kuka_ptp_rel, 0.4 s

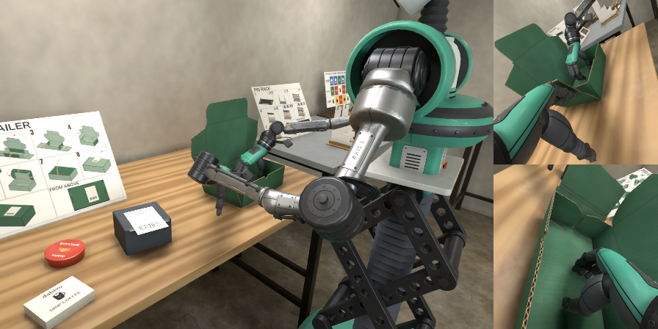R joints 43 23 -60 73 -112 50 143, 499 -15 798, 1 1 -100, 37 93 1, 50, tips 15 14 124, 21 79 125, 4 79 125, -12 79 121, -28 82 110. L joints -3 42 -2 99 91 -62 -68, 417 243 860, 14 -28 -95, -45 84 -31, 96, tips 16 12 123, 21 -104 125, 4 -106 126, -13 -107 122, -28 -105 102. Torso joints 332. Base. Camera -142 920 1308, 54 -76 -36, -80 -60 6

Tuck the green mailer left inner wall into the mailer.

R: PTP_REL {A1 0.02, A2 -0.04, A3 0.00, A4 -0.07, A5 0.02, A6 0.00, A7 -0.03}
R: GRIP(35.6)
L: PTP_REL {A1 4.44, A2 -1.68, A3 -1.05, A4 -4.67, A5 3.65, A6 -3.47, A7 -4.76}
L: GRIP(73.7)
L: SET_thumb({thumb_x 0.0, thumb_y -18.2, thumb_z 1.6})
L: SET_index({index_x 0.1, index_y 13.3, index_z 0.7})
L: SET_middle({middle_x -0.1, middle_y 16.2, middle_z -0.8})
L: SET_ring({ring_x 0.1, ring_y 13.4, ring_z 0.0})
L: SET_little({little_x 0.0, little_y 9.9, little_z 4.8})
